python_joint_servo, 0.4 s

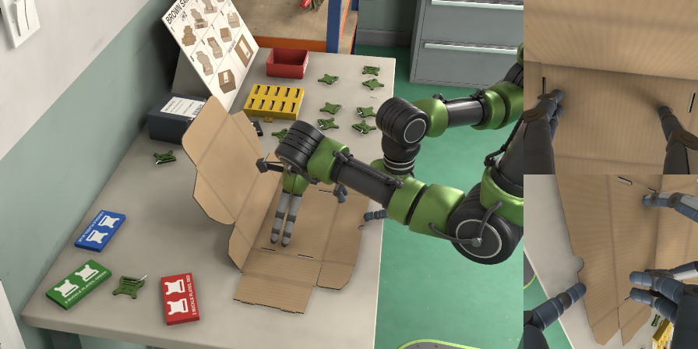R joints -42 -15 114 2 -102 43, 367 -31 33, 60 -1 -80, 80 0 60, 54, tips 0 -40 133, 12 31 131, -12 31 130. L joints -21 4 93 34 -75 106, 493 8 17, 16 2 -99, 1 -100 -2, 126, tips 0 76 145, 12 -74 147, -12 -75 146. Torso joints 685. Base. Camera 278 985 868, 21 -77 -60, -97 -26 -1
right.servo_j([-0.737, -0.256, 1.991, 0.034, -1.780, 0.752])
right.gripper.move(0.054)
right.move_thumb(0.000, -0.040, 0.133)
right.move_index(0.012, 0.031, 0.131)
right.move_middle(-0.012, 0.031, 0.130)
left.servo_j([-0.368, 0.064, 1.622, 0.594, -1.317, 1.845])
left.gripper.move(0.126)
left.move_thumb(0.000, 0.076, 0.145)
left.move_index(0.012, -0.074, 0.147)
left.move_middle(-0.012, -0.075, 0.146)
torso.move(0.685)
base.move(0.000, 0.000, 0.000)

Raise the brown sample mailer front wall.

right.servo_j([-0.708, -0.226, 2.023, 0.021, -1.826, 0.724])
right.gripper.move(0.036)
right.move_thumb(0.000, -0.021, 0.127)
right.move_middle(-0.012, 0.030, 0.131)
left.servo_j([-0.366, 0.055, 1.591, 0.605, -1.298, 1.823])
left.gripper.move(0.119)
left.move_thumb(0.000, 0.071, 0.147)
left.move_middle(-0.012, -0.064, 0.150)
